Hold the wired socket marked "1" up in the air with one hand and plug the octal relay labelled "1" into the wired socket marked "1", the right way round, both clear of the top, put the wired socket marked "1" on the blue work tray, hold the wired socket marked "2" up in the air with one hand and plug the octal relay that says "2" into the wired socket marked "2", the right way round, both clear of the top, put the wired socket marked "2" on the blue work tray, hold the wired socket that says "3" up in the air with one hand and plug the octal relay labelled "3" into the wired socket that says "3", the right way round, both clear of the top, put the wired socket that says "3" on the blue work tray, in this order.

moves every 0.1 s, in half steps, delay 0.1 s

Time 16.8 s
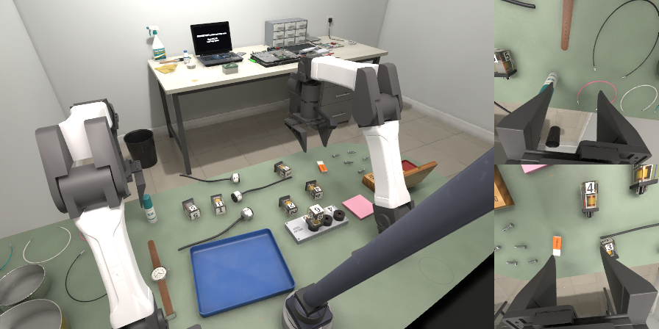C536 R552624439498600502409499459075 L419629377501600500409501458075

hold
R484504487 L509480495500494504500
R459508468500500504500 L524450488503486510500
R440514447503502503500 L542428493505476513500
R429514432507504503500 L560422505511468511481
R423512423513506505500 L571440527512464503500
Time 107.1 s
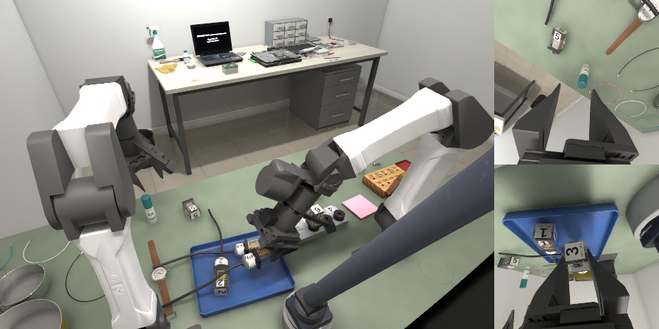C536 R505635339440578482536507407034 L437613384499597525434518427052

R493546486495500496500
R495540491494502498500
R498534495494502498518
R502526494497500497500
hold
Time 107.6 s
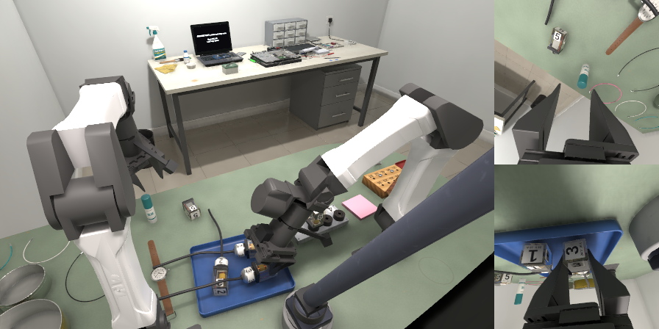C536 R504643338442579480536503407052 L437613384499597525434518427052

hold
hold
hold
hold
hold
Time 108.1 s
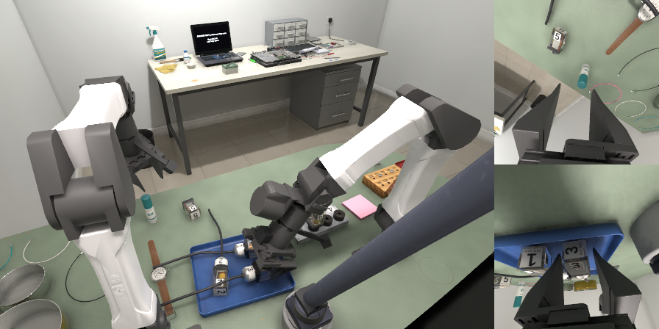C536 R504644338442579480536503407052 L437613384499597525434518427052

hold
R509470499500498496500
R517430505499496493500
R530398521499496493500
R540392540500500496500
R555404555
R567420558500500504500
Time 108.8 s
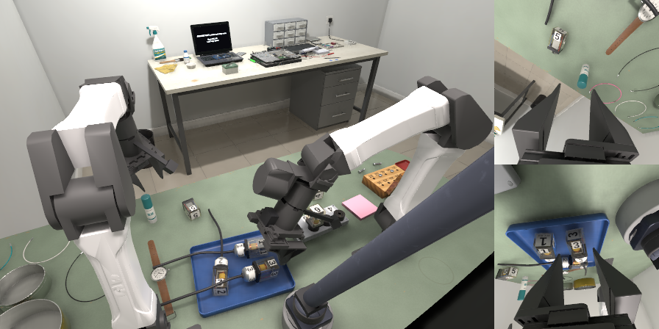C536 R513626345448583481536501407052 L437613384499597525434518427052

R576438553501498507500
R571454542501496507500
R561472531501496507500
R547484522500496504500
R530494510
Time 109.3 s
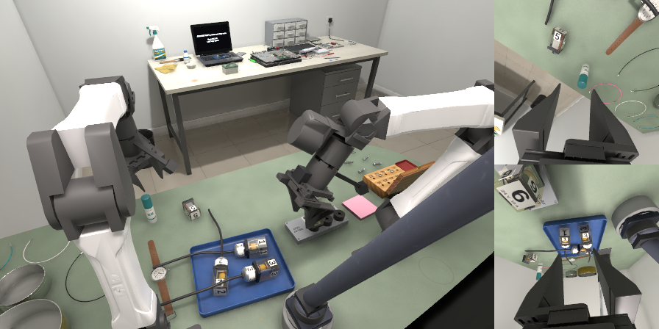C536 R526614354441579482536506407052 L437613384499597525434518427052

R518502503
hold
hold
R483514489502498494500
R456528475504500491500
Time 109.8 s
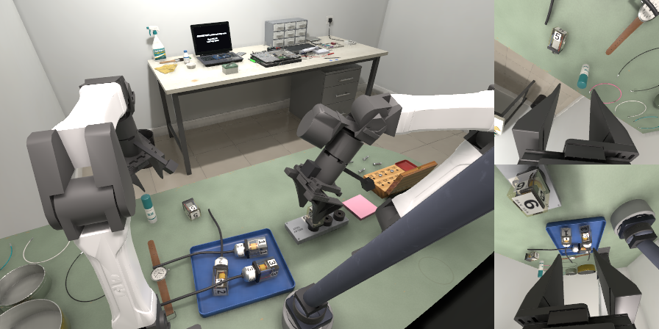C536 R527614354442579482537506407052 L437613384499597525434518427052

R436546465505502483500
R431550457505502478497
R429552451506502479500
R430550450508504480500
R438548455509504484500
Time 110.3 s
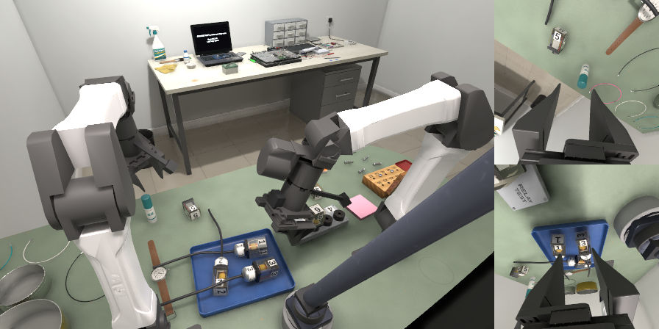C536 R512628344459590486538502407049 L437613384499597525434518427052

R448540464506504490500
R460534475504502495500
R468524483
R479514489
hold
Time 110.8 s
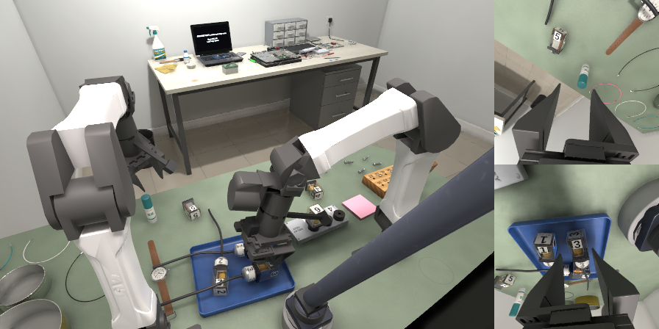C536 R506636339465593488538503407049 L437613384499597525434518427052

hold
R488498497501502503500
hold
hold
R489510495496502509500
R489524495491502516500
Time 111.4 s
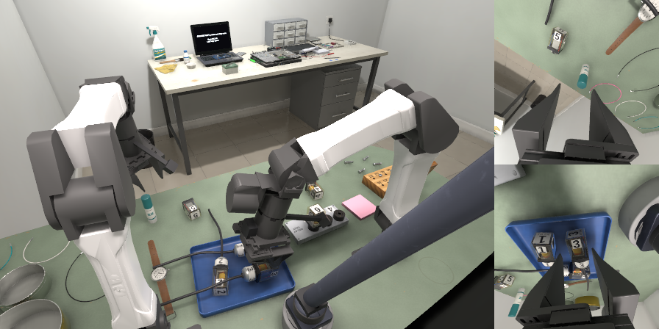C536 R505636339464593488537503407049 L437613384499597525434518427052

R493536495491502516500
R497534497493502512500
R496532498495502507500
R498530499
R498522499496502498500
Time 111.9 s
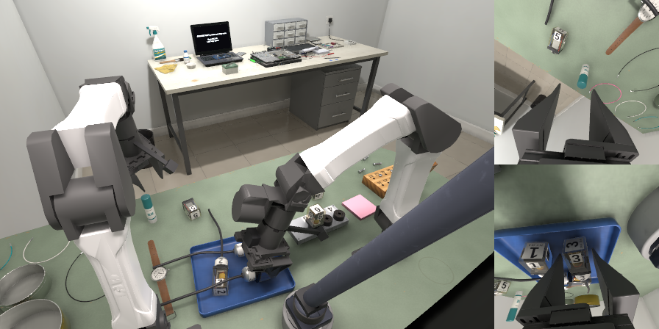C536 R504644338456589485536502407049 L437613384499597525434518427052

hold
hold
hold
R501508498498500499460
R501508498498500499460
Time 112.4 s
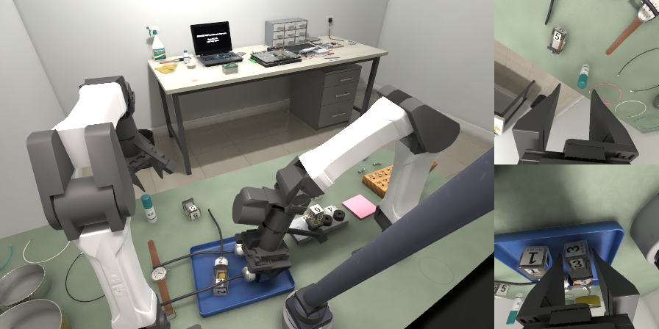C536 R504646338456589485536502407049 L437613384499597525434518427052

R501508498498500499460
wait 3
R501504498
R499486493499496502500
R497468490499490502500
R499466487502482501500
R497474481502476501500
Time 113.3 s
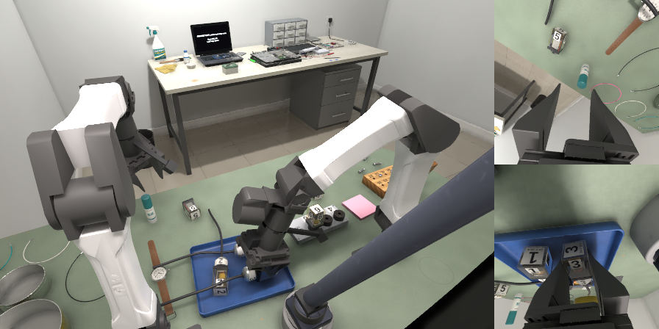C536 R504644338458590484539502408034 L437613384499597525434518427052

R496486479503474499500
R495498481504478495500
R495512487508488490500
R498522495512496487500
R498518499512500487500
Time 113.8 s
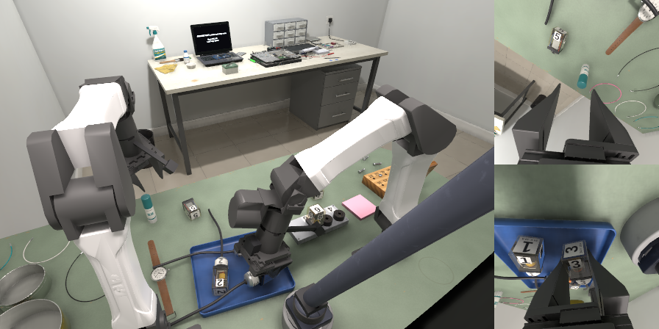C536 R505645335466592483552504415034 L437613384499597525434518427052

R496512500508500490500
hold
hold
hold
R494500500502500501517
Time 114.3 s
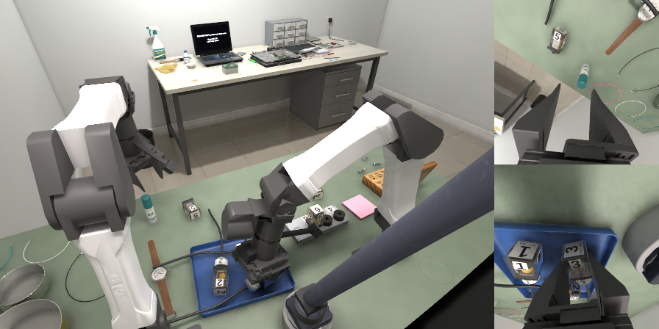C536 R505647335471595487553504415034 L437613384499597525434518427052

hold
hold
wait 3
R496496500
R497470501501498498500
R505440504499496497500
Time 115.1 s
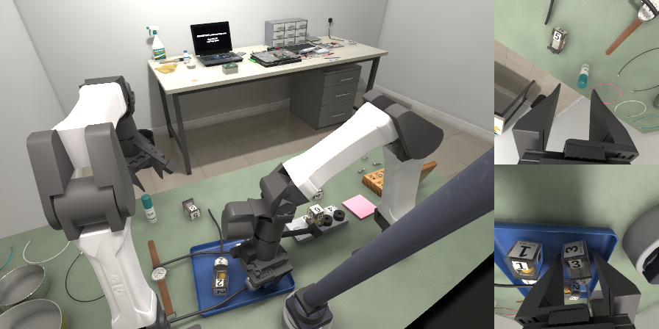C536 R505646336472595487553504415051 L437613384499597525434518427052

R513416512496496498500
R521406524498498499500
R530412547500500500500
R541428564502500501500
R549440576
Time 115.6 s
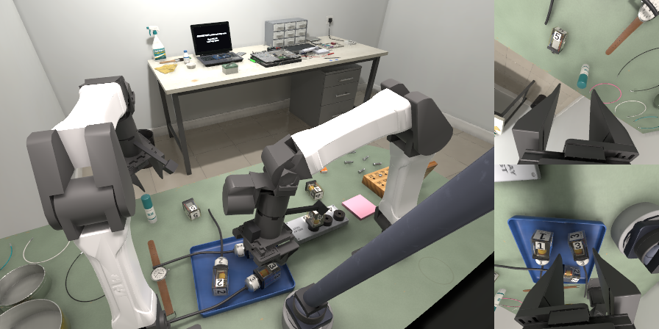C536 R511629344475596487554503416051 L437613384499597525434518427052

R550446572501500503500
R552456562501500503500
R554468548502498501500
R545478533
R536484523500498500500
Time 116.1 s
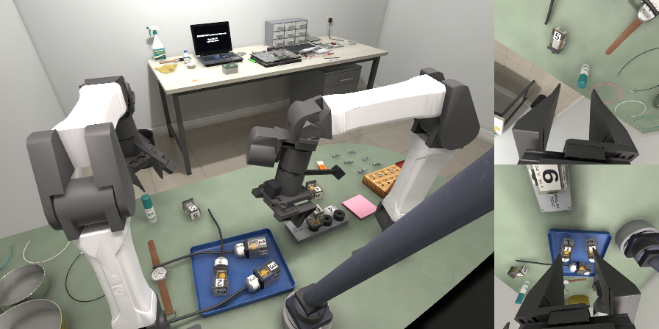C536 R521619358472595489553506415051 L437613384499597525434518427052

R523490514
R517496505
hold
hold
hold
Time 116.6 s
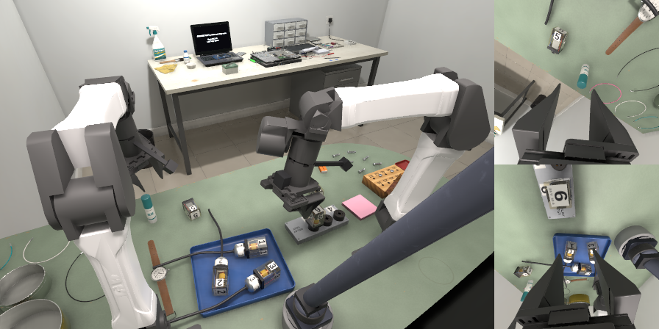C536 R523617359471595490553507415051 L437613384499597525434518427052

hold
hold
hold
hold
hold
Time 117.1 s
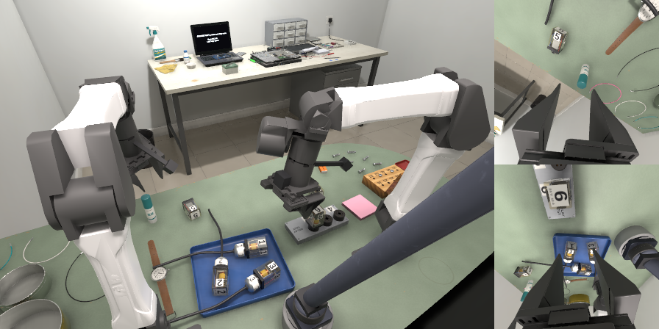C536 R523617359471595490553507415051 L437613384499597525434518427052

hold
